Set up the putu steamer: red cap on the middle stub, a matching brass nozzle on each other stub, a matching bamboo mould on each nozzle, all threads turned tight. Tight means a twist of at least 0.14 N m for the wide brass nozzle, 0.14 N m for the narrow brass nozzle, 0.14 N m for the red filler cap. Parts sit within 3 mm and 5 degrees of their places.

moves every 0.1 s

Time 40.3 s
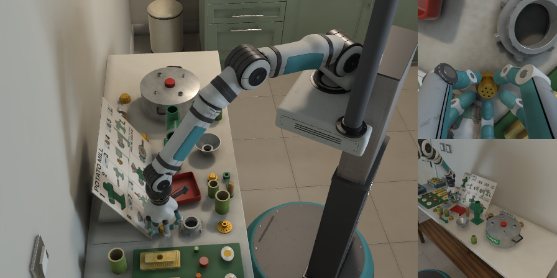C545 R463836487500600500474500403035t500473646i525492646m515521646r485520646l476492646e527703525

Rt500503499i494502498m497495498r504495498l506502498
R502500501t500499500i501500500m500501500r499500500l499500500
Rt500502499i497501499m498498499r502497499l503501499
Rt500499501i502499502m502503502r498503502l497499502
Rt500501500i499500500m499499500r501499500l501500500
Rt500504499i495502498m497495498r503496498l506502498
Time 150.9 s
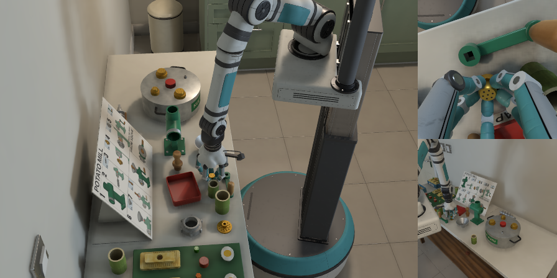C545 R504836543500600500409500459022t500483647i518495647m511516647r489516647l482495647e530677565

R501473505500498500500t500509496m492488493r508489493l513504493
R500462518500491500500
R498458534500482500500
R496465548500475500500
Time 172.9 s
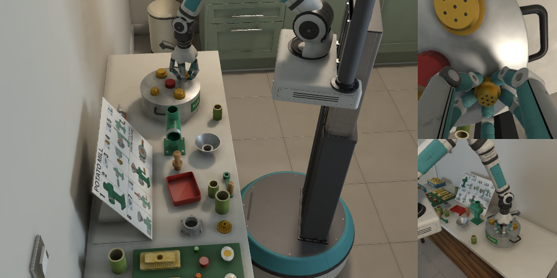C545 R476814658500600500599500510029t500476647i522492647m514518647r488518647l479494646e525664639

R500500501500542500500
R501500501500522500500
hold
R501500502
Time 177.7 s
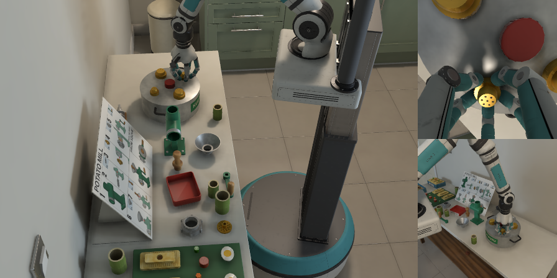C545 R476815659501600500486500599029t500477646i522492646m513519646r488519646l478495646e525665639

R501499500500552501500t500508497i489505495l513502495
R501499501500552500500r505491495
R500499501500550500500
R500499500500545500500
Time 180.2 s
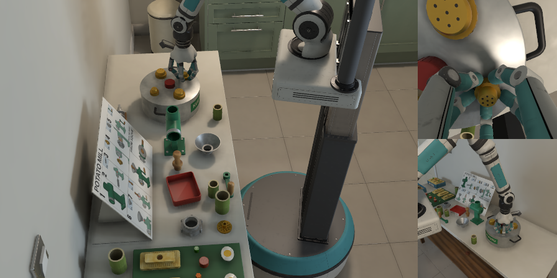C545 R476814659500600500599500515033t500476647i520488646m515520647r484519647l478491647e525665639

R502486500500495500500t500500499i501500500m501501500
R505475497500496500500t500498499i503500499m502502499r499503499l497500499
R517472485500489500500t500493500i507500500m504505500r497506500l493499499
R529476472500479500500t500490501i511500501m505508500r495508500l490498500
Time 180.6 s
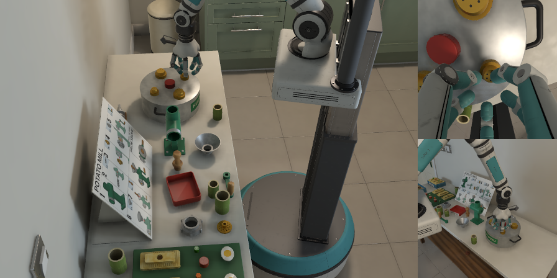C545 R480805654500600500596500529041t500472646i525488646m517523647r482523646l474491646e531658636

R538489463500469500500t500489500i512499501m506509500r494509500l489497500
R542502460500463500500t500492500i509500500m504506500r496506500
R543511459499461500500i505500500
R542516460499462500500
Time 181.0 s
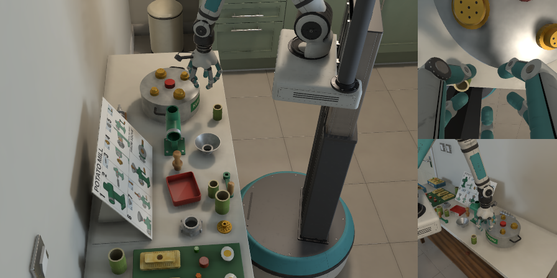C545 R498806637500600500566500575058t500463646i535488646m522530647r478530647l465489646e538650628

R538524464500463500500
R532530470500465500500
R521531481499473500500
R510527492499483500500
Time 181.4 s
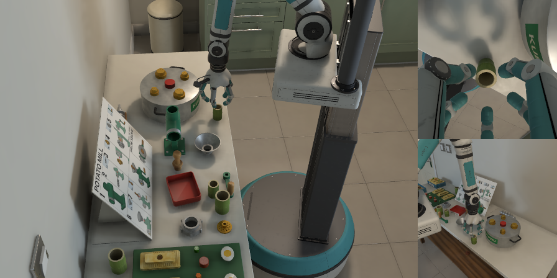C545 R509819625500600500526500597059t500462647i535488647m522530647r478530647l464488646e530655623

R504516499
R502504500500498500500
hold
hold
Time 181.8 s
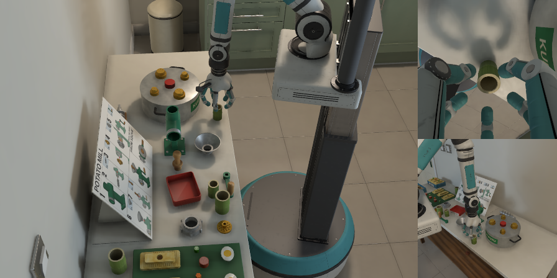C545 R510822625500600500521500598059t500462647i535488647m522530647r478530647l464488646e527658623

R500507502t500502500i499501500m499499500r501499500l501500500
R499514503t500505500i496502500m497497500r503497500l504501500
R500518503t500503499i495502499m497496499r503496499l505502499
R501517501t500501500i499500500m499499500r501499500l501500500
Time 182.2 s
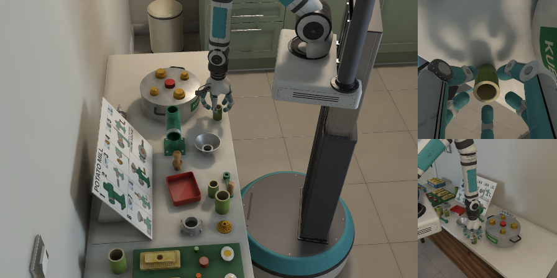C545 R509828626500600500522500598052t500466646i532490646m520527646r480527646l468490646e522663624

R502513500i500501500
R501508500500500500500t500503500i496501499m497496499r503496499l504501499
R501503501t500501500i499500500m500499500r500499500l501500500
Rt500502499i497501499m498497499r502498499l503501499
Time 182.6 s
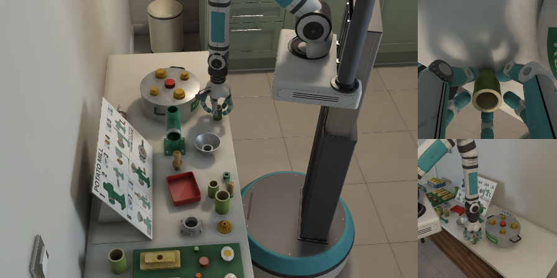C545 R509831626500600500522500598048t500467646i530490646m519525646r481526646l469490646e519667624

Rt500500501i501500501m501501501r499501501l499500501
hold
Rt500500501i500500501m500500501r500500501l500500501
Rt500504500i496501500m497496500r503496500l504501500
Rt500506500i495502500l505502500
Rt500506500i495502500m496495500r503496500l505502500
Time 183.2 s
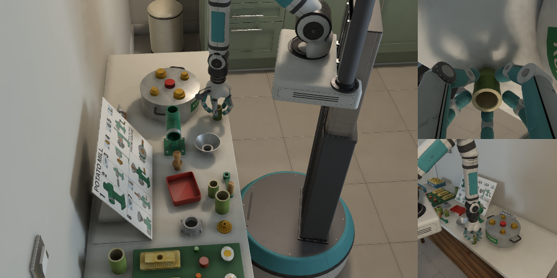C545 R509831626500600500522500598043t500471647i528491647m517523647r483524647l471490647e519667624

Rt500506500i495502500m497496500r503496500l505502500
Rt500506500i495501500m497496500r503496500l505502500
Rt500506500i495501500m496495500r503496500l505502500
Rt500501500i495502500m499499500r502498500l501500500
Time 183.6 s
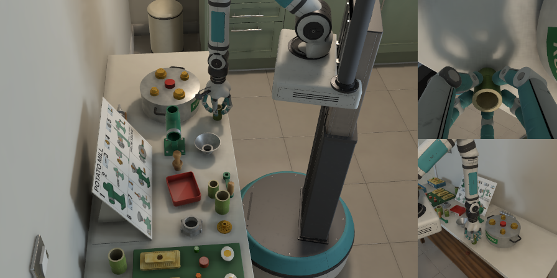C545 R509831626500600500522500598034t500476647i523492647m515520647r485521647l475492647e519667624

Rt500504498i497501498m497496498r502497498l504501498
Rt500507496i493502496m495492495r505493496l509502496
Rt500510495i489504494m492488493r508489494l513504494
Rt500510495i488504494m492488493r508489494l513504494
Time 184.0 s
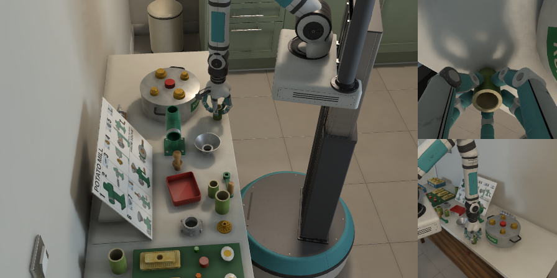C545 R509831626500600500522500598031t500477647i522493646m514519647r486520647l477493647e519667624

R501497501
R501488500500501500500
R501476501500503500500r507489494
R498462504500504500500
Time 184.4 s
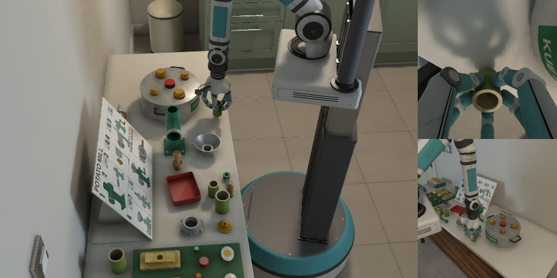C545 R509826626500600500524500597031t500478647i522493646m514519647r486520647l477493647e523662624

R493453509500504500500
R485451517500505500500
R478454524500506500500
R472460529500505500500
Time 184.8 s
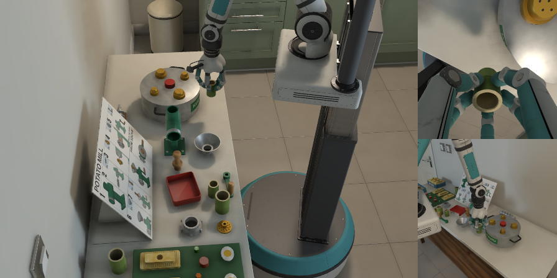C545 R501803634500600500532500595031t500478647i522493646m514519647r486520647l477493647e540648625

R469465533500505500500
R467468535500506500500
R467470536500506500500
R467472535500505500500
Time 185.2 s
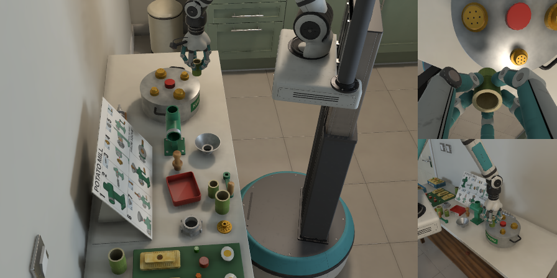C545 R489791647500600500539500592031t500478647i522493646m514519647r486520647l477493647e545646629

R469474533500504500500
R476479526500504500500
R483485519501503500500
R491491510
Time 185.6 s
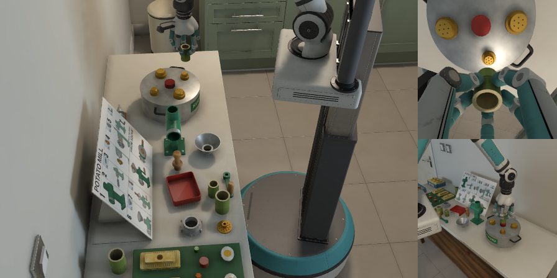C545 R477782659500600500544500590031t500478647i522493646m514519647r486520647l477493647e544647632

hold
hold
Rr507488494l512505494
hold
hold
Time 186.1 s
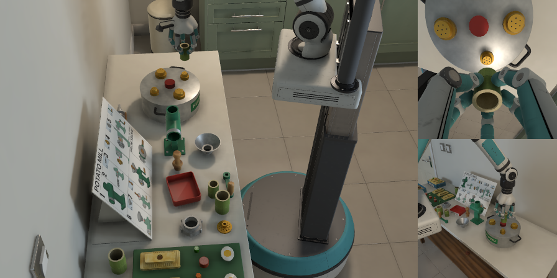C545 R476782659500600500544500590031t500478647i522493646m514519647r486520647l477493647e544647632

R501507500
R500516499
R499525499
R499530499
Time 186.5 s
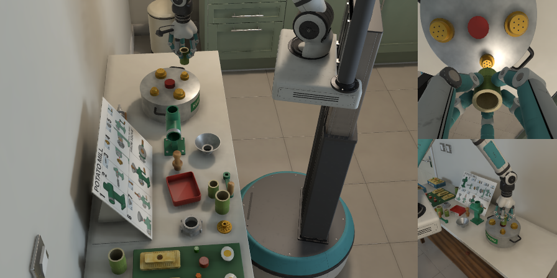C545 R476788659500600500544500590031t500478647i522493646m514519647r486520647l477493647e540650634

R500528499
R501521500
R502514500t500509496i489505495
R502509500
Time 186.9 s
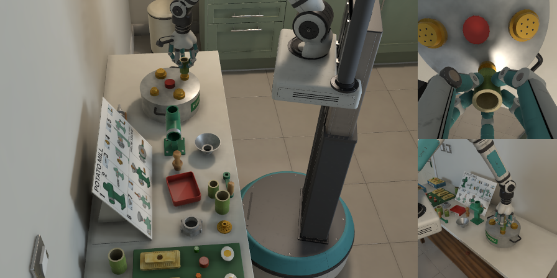C545 R476798659500600500544500590031t500478647i522493646m514519647r486520647l477493647e534655636

R501507500
R501508500
R501508500
R501507501
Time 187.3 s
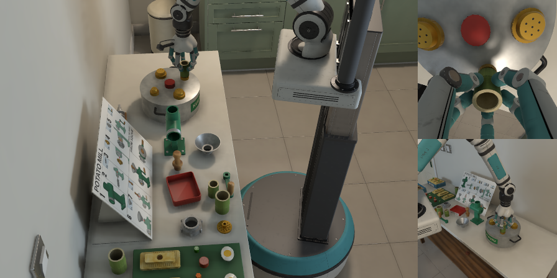C545 R476802659500600500544500590031t500478647i522493647m514519647r486520647l477493647e532657637

R501504501
hold
hold
R501499500
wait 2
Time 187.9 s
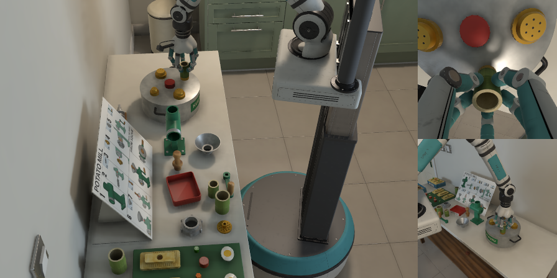C545 R476803659500600500544500590031t500478647i522493647m514519647r486519647l477493647e531658637

hold
R501500501500498500500t500505498i493503497m495493497r504493497l507503497
R501501501500496500500t500501500i499501500m499499500r501499500l501501500
R502501500499496500500t500499500i501500500m500501500r500501500l499500500
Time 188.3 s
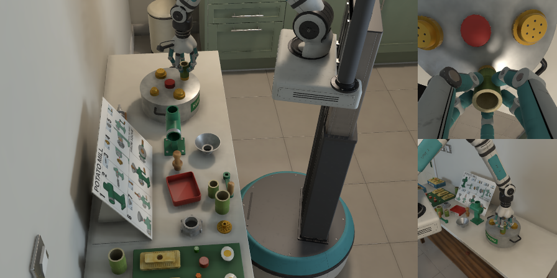C545 R476803659500600500541500591033t500477647i522493647m514520647r485520647l476492647e531658637

R502501500499496500500
R501501501500495500500t500499499i501500499m501500499r499500499l499500499
R501497500500495500500t500499500m501500500r499500500
R502485499t500496500i504499500m503503500r497503500l496499500
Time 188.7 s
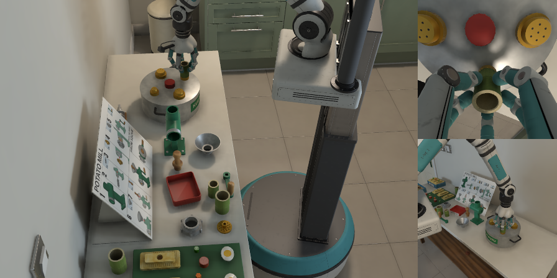C545 R476803659500600500535500594035t500475647i524493646m515521647r485521647l475492646e531658637

R504474496500499500500t500492500i507497500m505506500r496506500l493498500
R513471481500495501500t500490499i510497500m506508499r494508499l491497500
R523476463500490500500t500491500i509497500m505507500r495508500l491497500
R529489452500486500500t500494500m503505500r497505500l495498500
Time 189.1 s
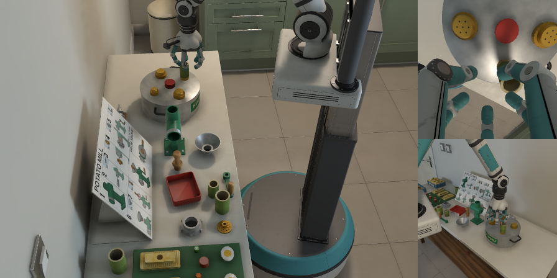C545 R482792648500600500525500597056t500464647i533489646m521529647r479529647l466489646e540649630

R531502447500483500500
R529510444500481500500
R525512443499481500500
R520512442499481500500
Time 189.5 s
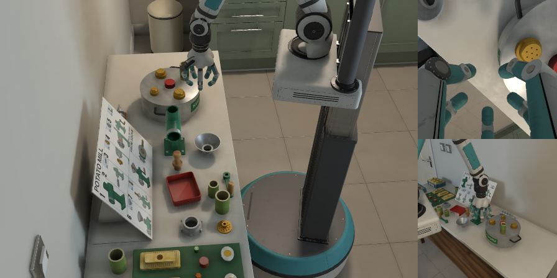C545 R494796623500600500497500600059t500462647i535489647m522530647r478531647l464489646e545645620

R516511441499481500500
R513511439499481500500
R509512438499481500500
R508512438499481500500
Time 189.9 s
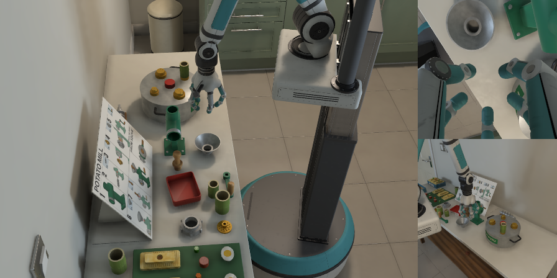C545 R498801599500600500472500596059t500462647i535489647m522531647r478531647l464489646e543646607

R507512438499481500500
R506511438499481500500
R506512438499481500500
R506512438499481500500
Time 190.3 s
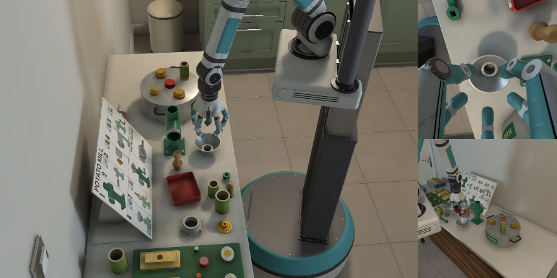C545 R501807568500600501443499582059t500462647i535489647m522531647r478531647l464489646e540651591

R505511438499481500500
R505511438499481500500
R505512438499481500500
R505515440499482500500
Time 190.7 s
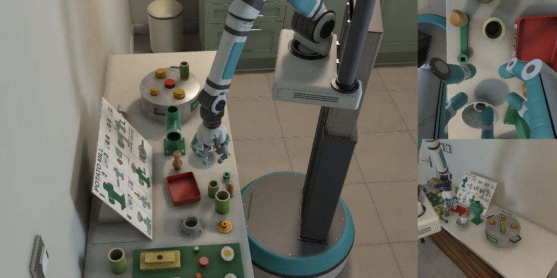C545 R503812541500600501422499562059t500462647i535489647m522531647r478531647l464489646e540659575

R505518444499483500500
R504520460499488500500
R502520476499493500500
R501513490
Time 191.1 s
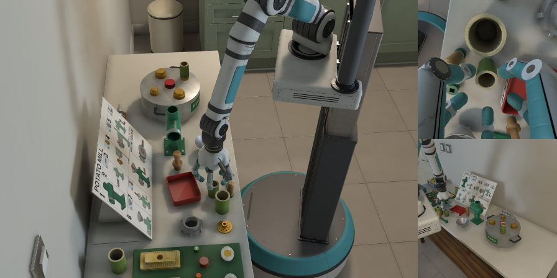C545 R505821526500600501413500549059t500462647i535489647m522531647r478531647l464489646e539669563

hold
R500499501
hold
hold
hold
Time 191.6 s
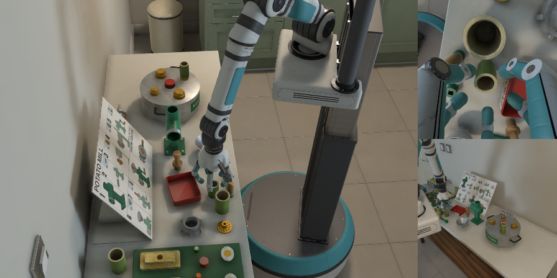C545 R504822526500600500413500549059t500462647i535489647m522531647r478531647l464489646e539670563

R501506502t500504500i497501500m498496500r502497500l503501500
R502514502t500502499i497501499m498497499r502497499l503501499
R502518502t500506498i492502498m495493497r505493498l507502498
R501518501t500502500i498500500m499498500r501498500l502500500
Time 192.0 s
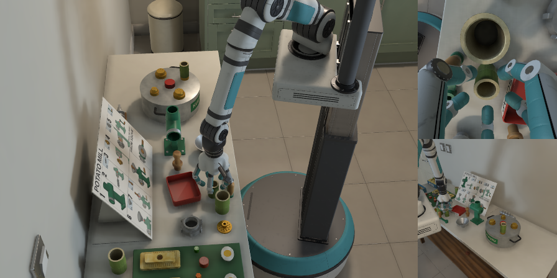C545 R505827526500600500413500549052t500466646i532490646m519527646r480527646l468490646e537673561

R501513501t500501500i499500500m499498500r501499500l501500500
R501507501t500504499i495502498m497495498r503495498l505502498
R501502501t500499500i501500500m500501500r499500500l499500500
R501500501t500502499i497501499m498498499r502497499l503501499
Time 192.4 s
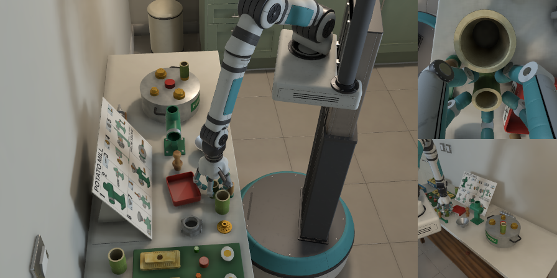C545 R505831526500600500413500549044t500469645i528491645m517523645r483524645l471491645e536677559

Rt500498501i503499502m502504502r498503502l497499502
Rt500499501
Ri502500501m501501501r499501501
Rt500503501i497501501m498497501r502497501l503501501
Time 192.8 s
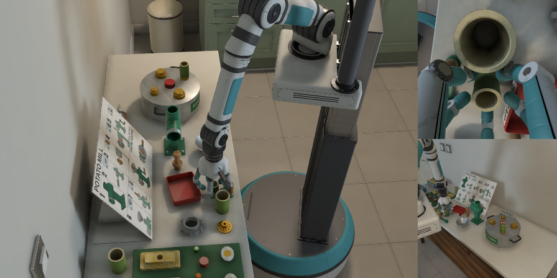C545 R505831526500600500413500549049t500467646i531490646m519526646r481526646l469490646e536677559

Rt500504500i496501500m498496500r503496500l504501500
Rt500505500i495501500m497496500r503496500l505502500
Rt500505500i495502500m497495500r504495500l505502500
Rt500505500i495502500m497496500r503496500l505502500
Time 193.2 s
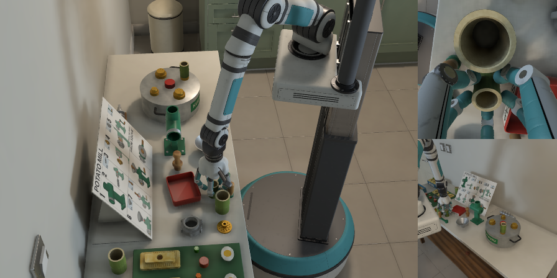C545 R505831526500600500413500549036t500473647i525492647m515521647r485521647l474492647e536677559

Rt500505500i495502500m497496500r503496500l505501500
Rt500501500i495502500m497496500r501499500l505501500
Rt500501499i498500499m499498499r502497499l502500499
Rt500505498i493502497m496495497r505493497l506502497
Rt500509496i489503494m494491494r508490494l511504494
Rt500510496i487504493m492490494r508489493l512505494
